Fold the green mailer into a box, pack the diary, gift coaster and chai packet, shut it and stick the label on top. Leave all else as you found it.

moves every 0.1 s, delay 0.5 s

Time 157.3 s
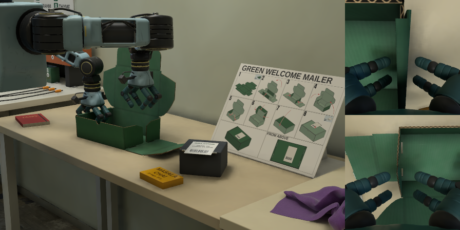C514 R472600687500600500426500567036t519474611i519526611m481526611r481474611e488531613 L426625727499600500426499567036t519526611i519474610m481474611r481526610e360536744

R536508466512500513500 L500469499t500526520i500475521m500475520r500525521
R539510463513500514500 L500466498i500478516r500522516
R540512464513500515500 L502460499i500486507r500514507
R540516466513500515500 L506457499500501500500t500507502i500491502m500491502r500509502
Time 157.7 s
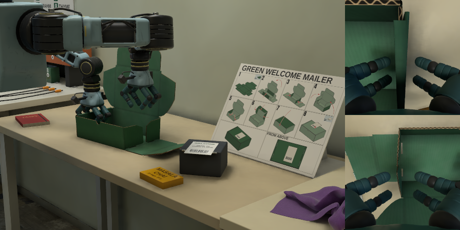C514 R472600687500600500426500567036t519474611i519526611m481526611r481474611e488531613 L426625727499600500426499567036t519526611i519474610m481474611r481526610e360536744

R540523469513500514500 L515460492e513483497
R540530471513500513500e495516474 L525470483t500502500e525487493
R535539476511500511500e495518488 L533484474e537493489
R528542481508500509500e495519499 L537497470
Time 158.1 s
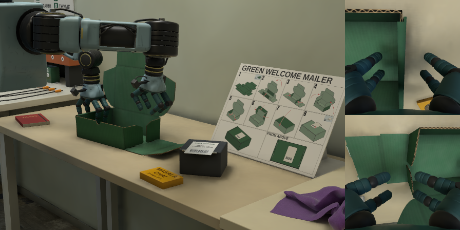C514 R483603677485598514428480566036t519474611i519526611m481526611r481474611e491535592 L426615726500600501426499567084t519551630i519451630m481451630r481549630e357531745

R516533488505500505500e497516504 L530515474
L521530482
L509542490
L502547496
